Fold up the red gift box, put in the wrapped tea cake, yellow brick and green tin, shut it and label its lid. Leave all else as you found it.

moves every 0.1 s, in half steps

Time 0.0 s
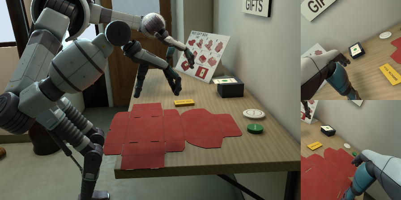C521 R499580482499600500599501512119t521486652i530630654m506630655e378583457 L532589597500600500401500489119t522514652i530370654m506370654e493543710

hold
R500494500 L500492500e492518497
R502478500500500498500e499478496 L502478500500500498500e477544489
R502460500e499460494 L502460500e464550483
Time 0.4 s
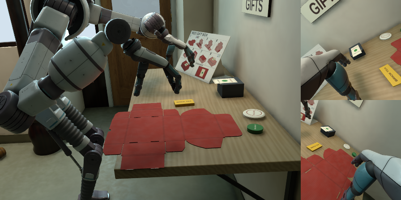C521 R499577482500600501599500512119t521486652i530630654m506630655e378581456 L532586597501600500401501489119t522514652i530370654m506370654e491547709

R502444500500500498500e501448492 L502444500500500498500e459540476
R500436500e503444490 L502434500500500498500e460528470
R500440500500500498500e503448492 L500440500e461514472
R500450500e501454496 L500450500e465498477
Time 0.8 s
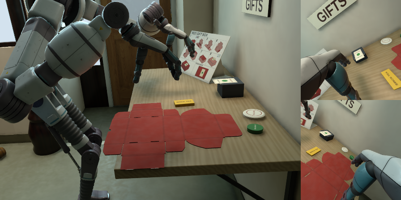C521 R500564482502600501599498512119t521486652i530630654m506630655e379571454 L532572597501600499401501489119t522514652i530370654m506370654e483553704

R500456500e500458498 L500456500502500498500e465492479
R500460500e500458498 L498460500e461492478
R500460500e500458498 L498464500e455494478
R498466502500500502500e498458498 L498470500e449500475
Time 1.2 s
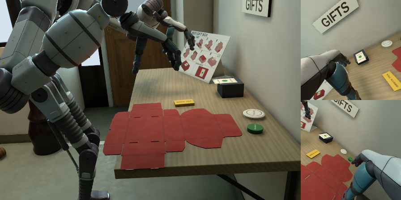C521 R500556482502600501599498512119t521486652i530630654m506630655e379562454 L532564598502600500401502489119t522514652i530370654m506370654e475551700

R498478502e496462497 L498484498500500502500e441508472
R498498500499500504500e494474499 L496504497e446530468
L496514499500500502500e465532477
R500508500
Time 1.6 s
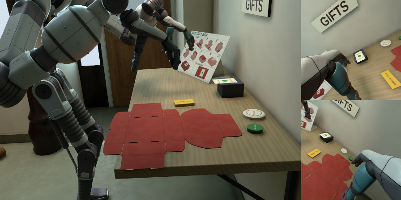C521 R499556482499600501599501512119t521486652i530630654m506630655e378557454 L531565597499600500401499489119t522514652i530370654m506370654e465555694

hold
hold
hold
R498498500 B499499500
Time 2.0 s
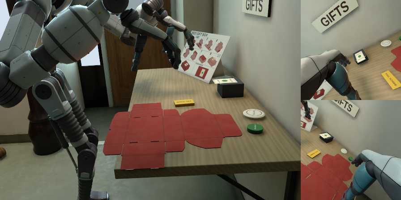C521 R499555482499600501599501512119t521486652i530630654m506630655e378557454 L532564597500600500401500489119t522514652i530370654m506370654e465555694

B497496499
L500498500 B495492498
B492487497
B490483496
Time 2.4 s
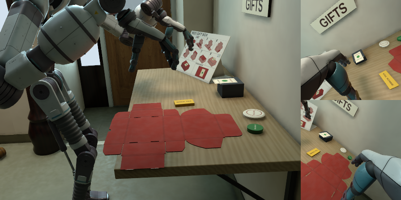C521 R496555478499600500599501511119t521486652i530630654m506630655e376557451 L530564593500600499401500490119t522514652i530370654m506370654e464555690

B487480496
B485477495
B483474494
B482471493
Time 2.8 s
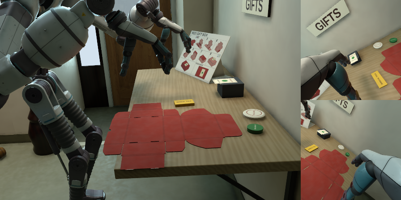C521 R489555466499600500600500509119t521486652i530630654m506630655e369557441 L524564580500600500400500491119t522514652i530370654m506370654e461555679

B480468493
B478466492
B477464492
B476462491
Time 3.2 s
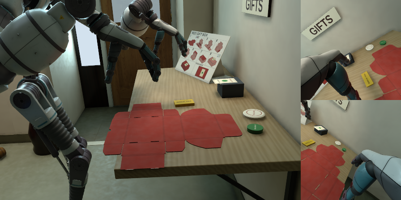C521 R479555448500600501600500507119t521486652i530630654m506630655e359557427 L517564562500600500400500494119t522514652i530370654m506370654e455555663

B475460491
B474459491
B474459491
B474459491
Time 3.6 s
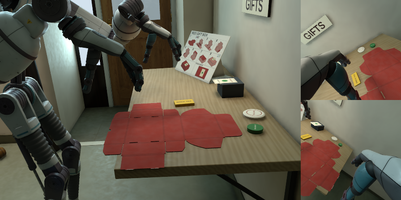C521 R466555428500600501600500505119t521486652i530630654m506630655e346557410 L507564540500600500400500496119t522514652i530370654m506370654e448555644

B474459491
B474460491
B474461491
B475462491
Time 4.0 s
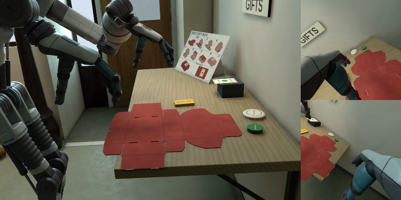C521 R453555409500600501600500502119t521486652i530630654m506630655e332557394 L496564520500600500400500499119t522514652i530370654m506370654e441555625

B477463491
B478465492
B480467493
B481470494
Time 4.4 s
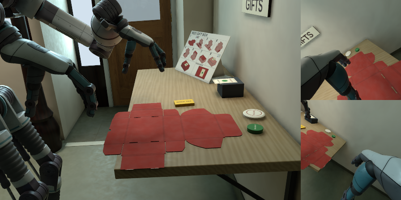C521 R441555392500600501600500500119t521486652i530630654m506630655e320557379 L487564502500600500400500501119t522514652i530370654m506370654e434555608

B483473494
B485476494
B487479495
B489483496
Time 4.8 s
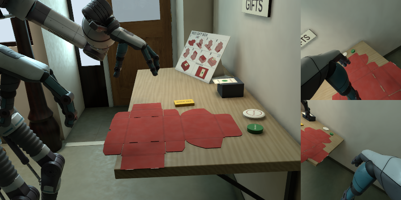C521 R433555381500600501600500498119t521486652i530630654m506630655e311557370 L481564491500600500400500503119t522514652i530370654m506370654e429555596

B491487497
B494491498
B497495499
hold
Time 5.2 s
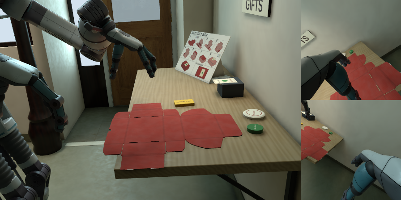C521 R430555377500600501600500498119t521486652i530630654m506630655e307557366 L478564486500600500400500503119t522514652i530370654m506370654e426555591

hold
hold
hold
hold
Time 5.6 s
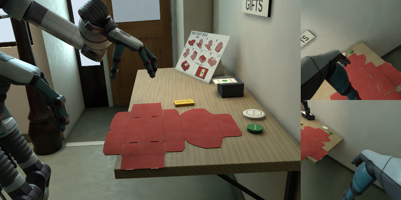C521 R431555378500600501600500498119t521486652i530630654m506630655e307557366 L479564487500600500400500503119t522514652i530370654m506370654e426555592

hold
Lt500503499i500496498m500499499
Lt499512495i500484492m500491495
Lt500522487i500479486m500484489
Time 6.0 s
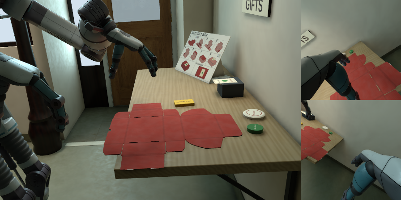C521 R431555377500600501600500498119t521486652i530630654m506630655e307557366 L479564487500600500400500503119t521522649i530360649m506364651e426555591

Lt500524483i500477481m500474481
Lt501518484i500484485m500483486
Lt500510490m500491491
Lt499504495i500497496m500495495
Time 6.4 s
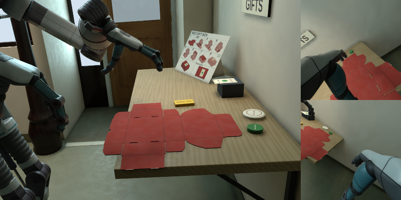C521 R431555377500600501600500498119t521486652i530630654m506630655e307557366 L479564487500600500400500503119t522544631i530341631m506344634e426555591

Lt499501498
Lm500497498
Rt500497499i500504498m500501499
Rt500488495i500514493m500509495
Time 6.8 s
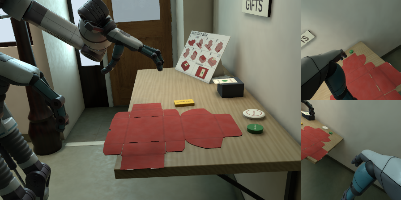C521 R431555377500600501600500498119t521486652i530630653m506630654e307557366 L479564487500600500400500503119t521544630i530341630m506340632e426555591

Rt500478487i500523485m500516489
Rt499476483i500527480m500524482
Rt502482484i500515486m500517485
Rt499491490i500507491m500512489
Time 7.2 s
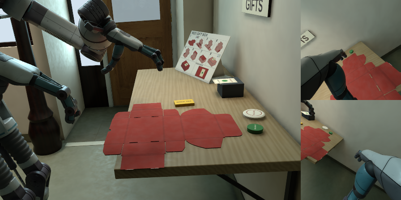C521 R431555377500600501600500498119t522458633i530658633m506655635e307557366 L479564487500600500400500503119t521544630i530341630m506340632e426555591

Rt499496495m500507494
Rt499498498m500504497
hold
L500500502
L501502506
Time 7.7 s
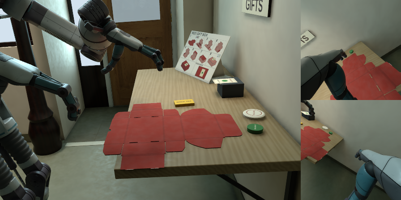C521 R431555377500600501600500498119t521455630i530659630m506660631e307557366 L479564487500600500400500503119t521544630i530341630m506340632e426555592

L504506513498502500500e484514512
L507510521494502501500e473524518
L510516530492504501500e464530525
L513518540492504499500e459532533
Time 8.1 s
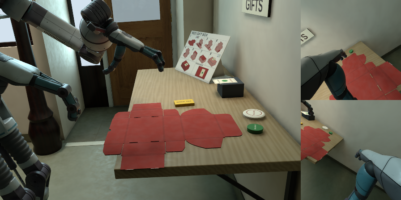C521 R431555377500600501600500498119t521455630i530659630m506660631e307557366 L480566491500600496400500505119t521544630i530341630m506340632e422559595

L513522550494504497500e448536537
L516522559492504497500e440540540
L517524569493504495500e433540545
L516528577495504493500e426540550
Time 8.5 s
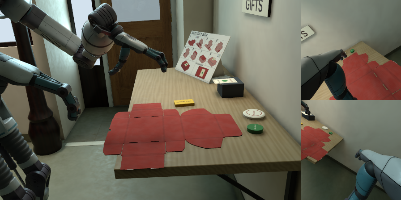C521 R431555377500600501600500498119t521455630i530659630m506660631e307557366 L483570502501600491400502508119t521544630i530341630m506340632e410567603

L514528585495504491500e422536552
L514526591497502490500e418532551
L511526596499502490500e418528551
L507522598502502488500e418522549
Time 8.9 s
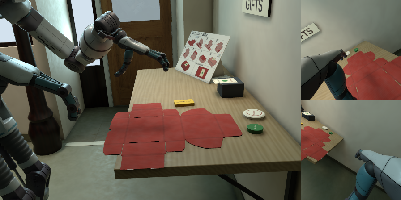C521 R431555377500600501600500498119t521455630i530659630m506660631e307557366 L486575520507599489401509510119t521544630i530341630m506340632e394573614

L505520598504502488500e421518547
L503518593506500487500e425512544
L500514585508500489500e434508539
L499510577508500489500e441504534
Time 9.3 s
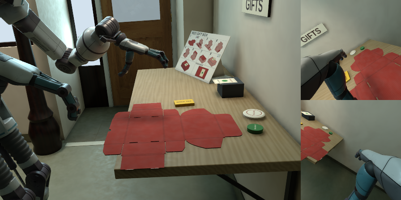C521 R431555377500600501600500498119t521455630i530659630m506660631e307557366 L487579539516598492402516512119t521544630i530341630m506340632e379576623

L499508566507500491500e449502529
L499506552507502493500e460500523
L497504538505502495500e471500516
L499500524505500497500e482500510
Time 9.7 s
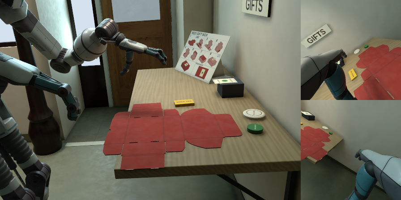C521 R431555377500600501600500498119t521455630i530659630m506660631e307557366 L487580551521598496403521514119t521544630i530341630m506340632e370576628

L498502512
hold
L500502500500500500500
hold
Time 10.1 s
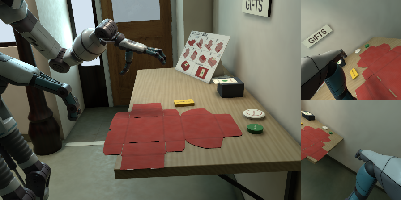C521 R431555377500600501600500498119t521455630i530659630m506660631e307557366 L487580553522598497403522513119t521544630i530341630m506340632e369576628

Rt500501501i500500501m500500501 Lt501499501i500500501m500501501
R524512519t500505503i500496504m500496504 L523514497500502502500t501495503i500504504m500504504
R558528545500500498500t500506504i500495505m500495505 L557532496500506502500t501493508i500507508m500507508
R584540560499500496500t500505504i500495505m500495505 L582546493499510504500t500490509i500510509m500510509
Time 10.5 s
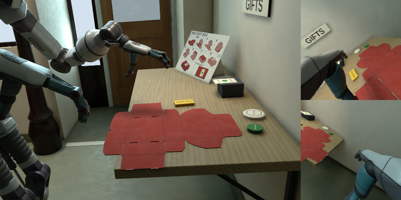C521 R437559383500600501600500498119t521460633i530655635m506656636e311557364 L494584552520598497403521516119t522538636i530346636m506345638e372576627

R592544565499500494500t500504506i500496505m500495505 L590550494499510504500t500489509i500511509m500511509
R590542567499500494500i500495505m500495505 L587550496500510502500t500489507i500511508m500511508
R586540566501498492500t500504504i500495504m500495504 L583546496500510502500i500511508m500511508
R584538566501498492500t500504503i500494504m500495504 L581548495500510502500t500496503i500511508m500511507
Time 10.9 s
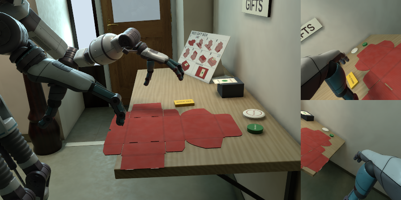C521 R455568396503600500600497498119t521465639i530650640m506650641e326558363 L511594551517599496404517523119t522526645i530360647m506360649e383574622

R586542566499500492500t500504502i500496503m500496503 L583552496500510502500t500497501i500510506m500505503
R590542567499500492500i500495503m500495503 L577564495500510502500t500498501i500505503m500505503
R589542569t500503501i500496503m500496503 L567572497t500496502i500503501
R587540569501500494500t500506504i500495504m500496504 L549578499498504498500t500493504i500501501m500503502
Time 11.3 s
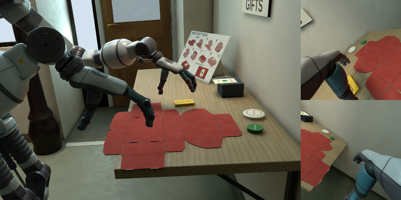C521 R471576407505600500600495498119t521468641i530644644m506645645e343565369 L524606550514599496405515529119t522522647i530367651m506366652e393573615

R585542568501500492500t500504504i500501500m500501500 L532580500t500498500i500504502m500502501
R585540568499498492500t500504502i500495501m500497500 L518558501t500502499i500501500m500501500
R585540568499498492500t500494496i500497502m500497502 L506528501t500499501
R585540568499500492500t500497497m500495503 Li500498499
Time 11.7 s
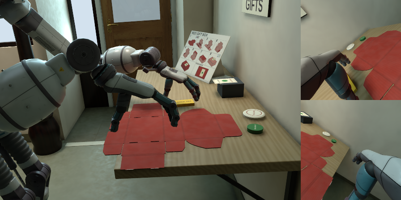C521 R490586422509600500600491498119t521470642i530640647m506641648e359572381 L529617550515599495406516529119t521520649i530369652m506367653e394574611

R585542568t500502501i500498502m500496503 L498502500500500500500t500496503
R585542568499500494500t500508505i500495503m500495503 Lt500493502i500505502m500503501
R588540567499500492500t500510506i500495503m500496503 Lt500500499i500499500m500499500
R586544566t500505503i500496503m500496503 Lt500501500i500499500m500499500
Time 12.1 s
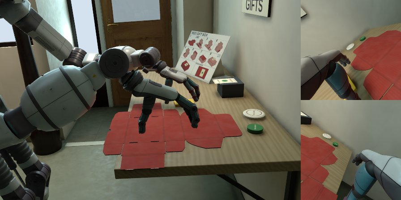C521 R508595435512599500599488497119t521478647i530635650m506636652e373578395 L529617549515599495406516529119t522515650i530369653m506368653e394574611

R584546564499500494500
R575554555499498494500t500502502
R565566543t500502500i500497501m500499500 Lt500499500
R549576525t500501500i500498501m500499500
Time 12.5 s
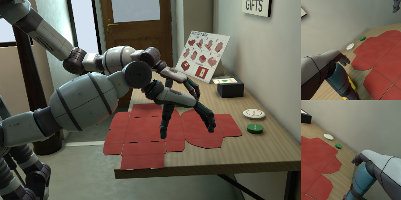C521 R522607445514599499599486498119t521481649i530633652m506634653e384580407 L529618550515599495406516529119t521516651i530368652m506367653e394574611

R535580513501500496500t501503502
R518562504t500506502i500496501m500498500
R506532501t500501500i500499500m500500501
Rt500501500
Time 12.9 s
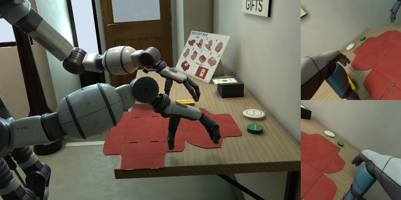C521 R525617446515599500599485498119t521485651i529630653m506632653e385581412 L529617549515599495406516529119t521516651i530368652m506367653e394575611

R500500500t500499500
Ri500501500
hold
hold
R502500500
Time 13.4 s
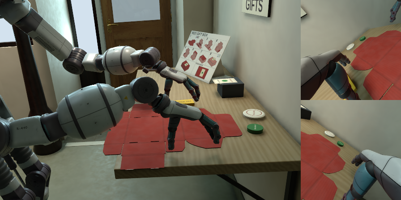C521 R526617446515599500599485498119t521484651i530632652m506633654e385581412 L529617550515599495406516529119t521516651i530368652m506367653e394574611

hold
hold
hold
R495518491500502500500 L498516498
R490534482 L496528497500502500500
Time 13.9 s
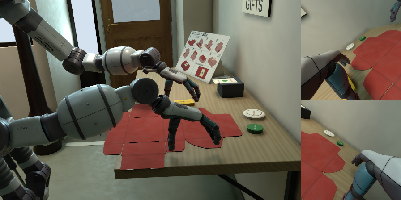C521 R525619445515599499599485497119t521484651i530632652m506633654e384581412 L529619549515599495406516530119t521516651i530368652m506367653e394575611

R484540486 L490532497
R481522493 L486516498
R467510502 L476508501
R455508504500498500500 L463508503
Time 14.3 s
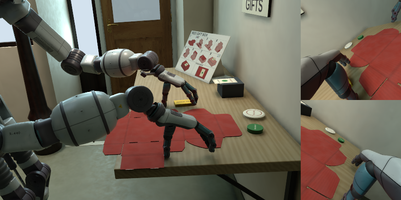C521 R520623444515599500599485497119t521485651i530632653m506633654e379583411 L525622549515599495406516530119t521516651i530368652m506367653e391576611

R442506508500496500500t500499500 L449508505500498500500
R438506510500494500500 L438508508500496498500t502501500
R456506508 L436508507500494498500
R483500504t501500500i500498501m500497501 L447502507t502500501i500502501m500502501
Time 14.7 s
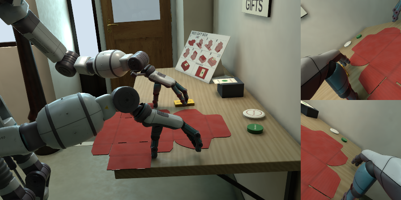C521 R510623445515599500599485500119t521485651i530632653m506633654e371585408 L514622550514599496405515528119t521515651i530368652m506367653e382579615

R506474503500498498500t501501500m500497500 L473478504498498498500t501497501i500505502m500505501
R512448504500496498500t501508503i500494502m500495501 L492452499499498496500t500496502i500505502m500506501e496492518
R499448510498484500500t500519504i500488503m500493501 L471448480497496490500t500494501i500504501
R475478519497470504500t500528505i500481504m500487501 L426472463496494483500t500493501i500504500m500505500
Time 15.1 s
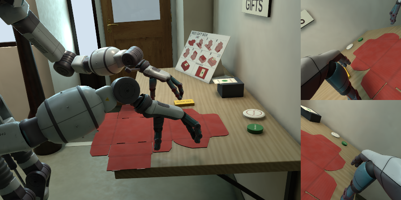C521 R511615447515599500599485507106t521497655i529621656m506626655e373583405 L508614548519598495405520526115t522509653i530374655m506373654e378579619

R462500523497462506500t500498500i501500500m500498500 L395494453497492479500t500495500i500505500m500506500
R462498523497460504500t500491498i500504499 L392492451497492475500t500494500i500506500m500506500
R464498523497460506500t500498499i500500499m500500499 L394498451497492475500t500495500i500507500m500507500
R464504523497460506500t500496499i500501499 L395502453497492477500t500494500i500506500m500507500
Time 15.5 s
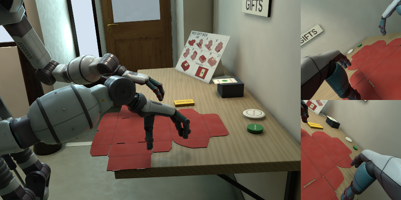C521 R503615452512599501593489534100t522500655i530618656m506622654e372578395 L487612539536593494409536519099t522501653i530383655m506382654e354588614

R464504525497460506500t500499499i500500499m500496500 L396502451497492477500t500493500i500507500m500508500
R462504527499462506500t500499500i500501500 L394500451497492477500t500494500i500508500m500509500
R462502525499462508500t500514501i500491501m500495500 L394502453497492475500t500493500i500510500m500510500
R462502525497460508500t500498499i500499500m500497500 L394500451497490475500t500491500i500510500m500510500e343512409
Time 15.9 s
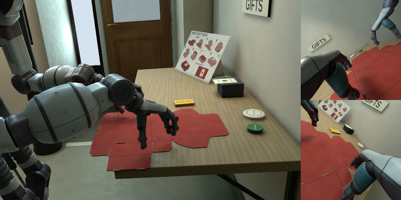C521 R495615457508600502581492558092t522504655i530615656m506618654e373572387 L467612530551586494415551513079t522493653i530394655m506394654e326595601

R462502525497460506500t500497498i500499499m500496500 L394502451497490475500t500489500i500510500m500511500e339500397
R464504525497460506500t500496498i500500499m500496500 L396502451497492477500t500489500i500505500m500505500e342486399
R464504525499462506500t500501499m500495500 L397504453499492478500t500489500i500505500m500505500e357474413
R468500524499464506500t500504500i500496500 L405500456499492478500t500491500i500505500m500505500e368464417
